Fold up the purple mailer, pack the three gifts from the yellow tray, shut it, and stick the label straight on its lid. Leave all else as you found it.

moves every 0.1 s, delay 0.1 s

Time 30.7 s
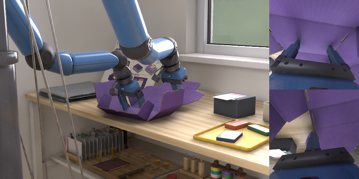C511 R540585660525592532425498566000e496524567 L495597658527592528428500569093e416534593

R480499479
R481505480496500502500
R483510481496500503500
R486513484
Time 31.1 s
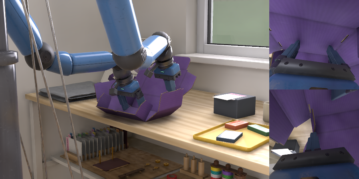C511 R531580651523593530425498566000e491531559 L495597657527592528428500570093e416534593

R489515488
R494515493
R498513497498500501500
R501512500498500501500
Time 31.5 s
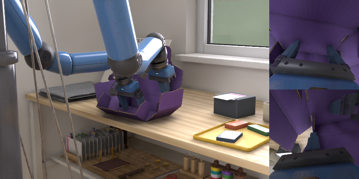C511 R526581645522593529424497565000e489534553 L495597657527592528428500570093e416534593

hold
hold
L497494498499506502475
L494477495499513504500
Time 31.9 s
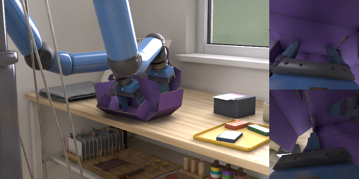C511 R525582644521594528424497565000e488534553 L495597657527592528428500569093e416534593

L490466497500521505500
L483470497499529506500
L480475499499533507500
L478480500500534507500
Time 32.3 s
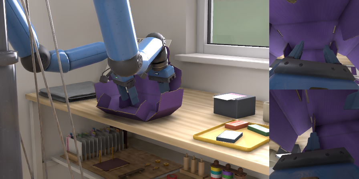C511 R525582645520594528424497565000e489534553 L489585655528594519453496588068e412536593

L478483500500534507500
L477485501499534507500
L478491502499533508500
L478498503500533508500
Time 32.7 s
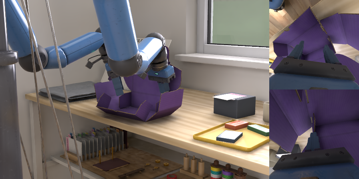C511 R525582645520594528424497565000e489534553 L479577654524597505504494600068e410536596

L478505503500533507500
L479509504499532507500
L484511505499528506500
L489512507500522505500
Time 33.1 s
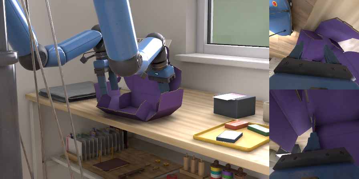C511 R525582645520594528424497565000e489534553 L468578655513599495552497585068e410535599

L500511510500512503500
L510508514500504501500
L516504517
L518503519
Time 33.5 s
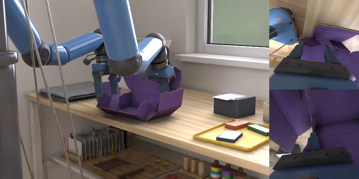C511 R525582645520594528424497565000e489534553 L467581659507599493569500572069e412532603

L519508520
L518512519
L514515513
L509517508
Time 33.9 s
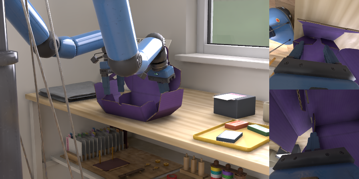C511 R525582645520594528424497565000e489534553 L474581667507599493569501572068e419524611

L505516504
L502515501
hold
hold
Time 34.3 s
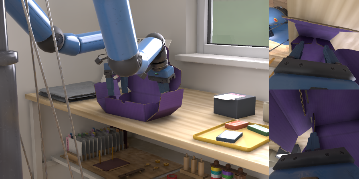C511 R525582645520594528424497565000e489534553 L477582670507599493569500572067e422521614

hold
R502493499499501501540
R500474495499501502540
R500457489500501503540
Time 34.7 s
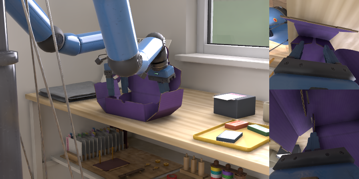C511 R525581644520594527425497566000e489535553 L478582670507599493569500572067e422521614

R501454478499501504540
R509470463498501505540
R518489450497501505540
R522499443497501505540
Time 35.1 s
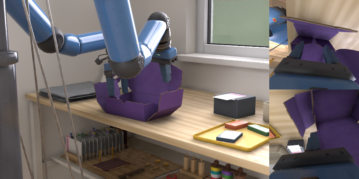C511 R526563634515595526426493567000e490536549 L478582670508599494569499572067e421522613

R521505445498501505540
R513521461499501506527
R505538479500501506500
R498543495501501504500
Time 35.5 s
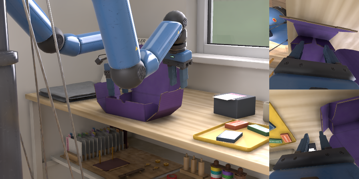C511 R534566611507597524428488568042e490541536 L478582670508600494569499572067e421522613

R495538504502500503500
R497523505
R499509503
hold
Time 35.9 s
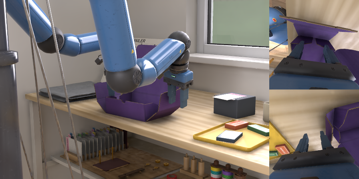C511 R533581610502597526428483568041e488542531 L478582670508599494569499572067e421522613

hold
hold
R492504514510501507500
R484506527519502513500
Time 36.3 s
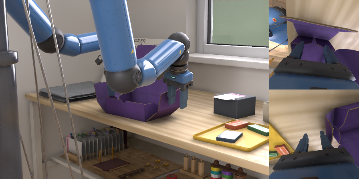C511 R532582611501596528429481567041e488542531 L478582670508600494569499572067e421522613

R481501531521503513500
R480495533519503511500
R480496534515503506500
R481499535511504500500
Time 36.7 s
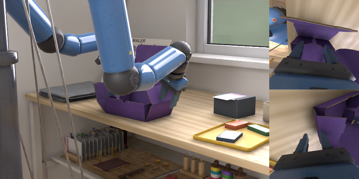C511 R524581625486582555438450560042e486543528 L478582670508600494569499572067e421522613

R483502533506504495500
R487506529501505490500
R493513522495505482500
R500519515491505474500
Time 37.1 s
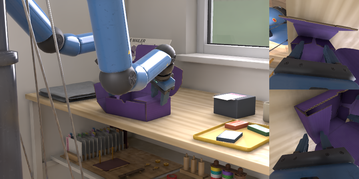C511 R517582637499579561436453561042e484543530 L478582670508600494569499572067e421522613

R503522510489504470500
R505523506490503471500
R508519500492502479500
R510513495495501488500
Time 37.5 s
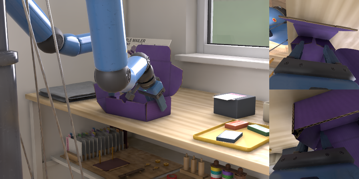C511 R518590641533580549428488568042e480542534 L478582670508599494569499572067e421522613

R508508496497500494500
R505505498
hold
hold
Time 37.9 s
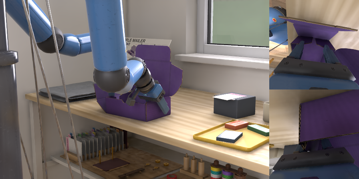C511 R520593639542578546427499569042e480542534 L478583670508599494569499572067e421522613

hold
hold
R503503500499500500460
R503503500499500500460
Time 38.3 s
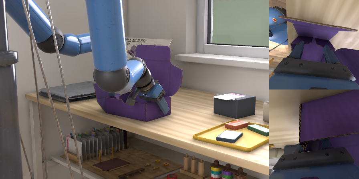C511 R520593639542578545427499569042e480542534 L477583670508599494569499572067e421522613

R502503500500500500460
R502503500500500500460
hold
hold
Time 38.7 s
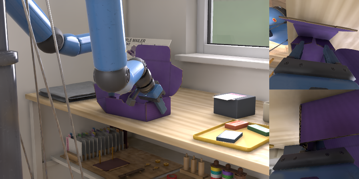C511 R520594639542579545427499568014e480542534 L477583670508600494569499572067e421522613

hold
hold
hold
hold
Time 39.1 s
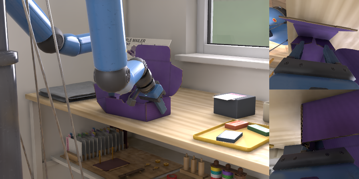C511 R521594639542579545427500568013e480542534 L478583670508600494569499572067e421522613

R502505500500502500508
R502508499
R502511499
R502515498
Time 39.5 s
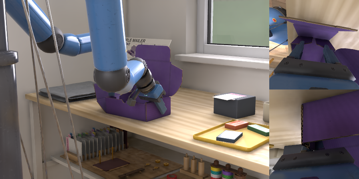C511 R521594639542579545427500568012e480542534 L478583670508600494569499572067e421522613

R502518498
R501520497
hold
hold
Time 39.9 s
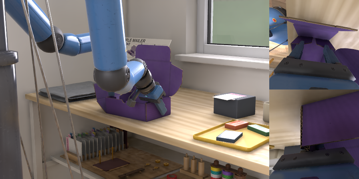C511 R521595639542579545427499569014e480542535 L478582670508600494569499572067e422521613

R502517498
hold
L498509497499498500474
L496494495498490499500
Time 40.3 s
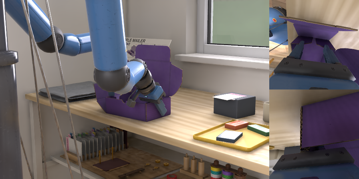C511 R521595639541579544427499569014e480542535 L477582670508600494569499572067e422521613

L494476494497482499500
L494457499497475498500
L491453501496470498500
L486468509496467498500
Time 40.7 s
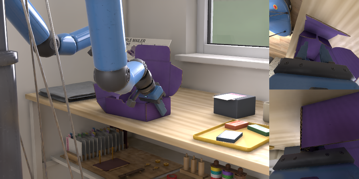C511 R520595639541580544427499569014e480542535 L475572668512599493549500587041e418525611

L481486518496466498500
L478496523497466498500
L477500524498466498500
L476502524498466498500
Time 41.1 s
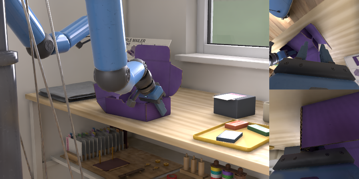C511 R520595639541580544427499569014e480542535 L466562674518598496500504600041e413527612

L476501524497466498500
L476501524497467498500
L478505523498468498500
L486521516497474498500
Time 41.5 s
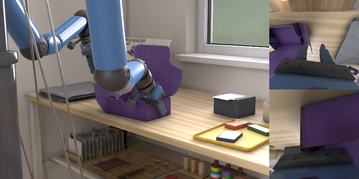C511 R520595639541580544427499569014e480542535 L453562685522597504445509583041e406528614

L496537508496482497500
L504543500496491497500
L508539497497497497500
L507524498
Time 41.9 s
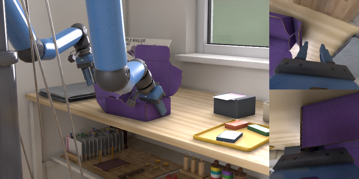C511 R520595639541580544427499569014e480542535 L451577687526597504428516568041e403530613

L503510500
hold
hold
hold
L502502501
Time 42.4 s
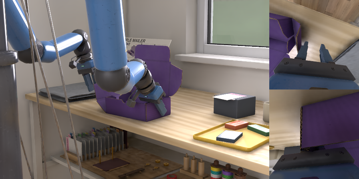C511 R520595639541580544427499569014e480542535 L452581686527596504428517568041e403530612

hold
L503503503
L503504503
L503503503
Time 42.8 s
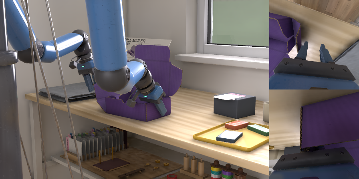C511 R520595639541580544427499569014e480542535 L452581686527596504428517568041e403530612

hold
hold
L503502500498500499500
L513505493494499492500
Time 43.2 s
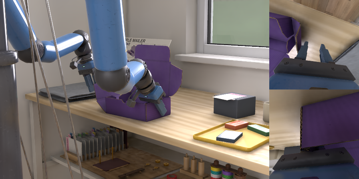C511 R520595639541580544427499569014e480542535 L453582686527596504428517568041e403530612

L523507486490498485500
L528504483489497483500
L530499483490497483500
L531497484494497485500
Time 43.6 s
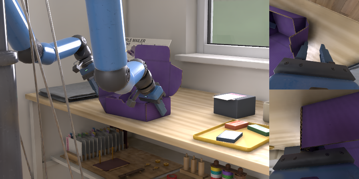C511 R520595639541580544427499569014e480542535 L462583680547588492433541561041e402530612

L532497486497496487500
L532499487501496491500
L530503489504496496500
L526507492509496501500
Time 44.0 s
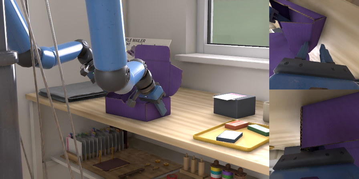C511 R520595639541580544427499569014e480542535 L475581673562579494438554557041e402533607

L522512494514496504500
L517517499521496508500
L512521504526496511500
L507523506526496512500
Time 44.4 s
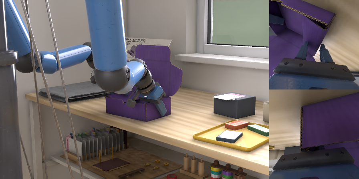C511 R521595638541580544428499569014e480542535 L483585671555582518431533564042e404537598

L504523507524497511500
L499519509517499508500
L495513511509500505500
L495508509503500503500
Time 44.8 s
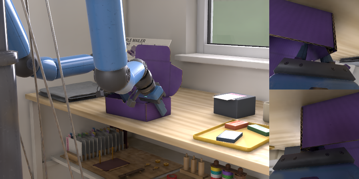C511 R521595638541580544428499569014e480542535 L484593673543579544426503567042e404539590

L498505506501500502500
hold
hold
L501502502500500500460
L501502502500500500460
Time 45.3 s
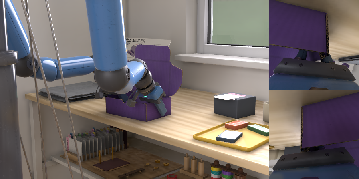C511 R521595638541580544428499569014e480542535 L483594674542579545426500567042e404539591

L501502502500500501460
L500502502500500501460
L501502503500500500500
L501502502
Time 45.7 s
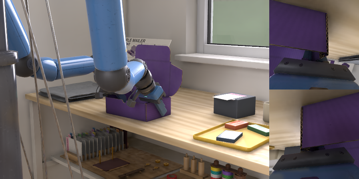C511 R521595638541580544428499569014e480542535 L482594674541579545426500567013e404539590

hold
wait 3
L501506502500500500508
L500509502
L499512502
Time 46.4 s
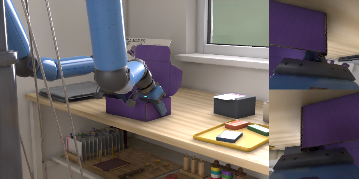C511 R521595638541580544428499569014e480542535 L482594674541579545426499568012e404539591

R501516498501500498500 L499516502
L498519502
L497521501
L498521501499500500500
